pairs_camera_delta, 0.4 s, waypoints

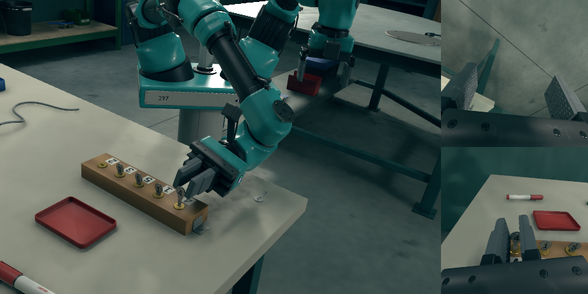R -52 56 679, -57 32 -76, -75 -57 33, 16. L 242 -166 1005, -12 88 45, 99 14 -1, 94. Camera 1289, 12 -88 -45

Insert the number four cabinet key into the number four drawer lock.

R: position x=-3 y=+9 z=+0 rotation rx=+9.4 ry=+6.9 rz=-4.0 grip=-7
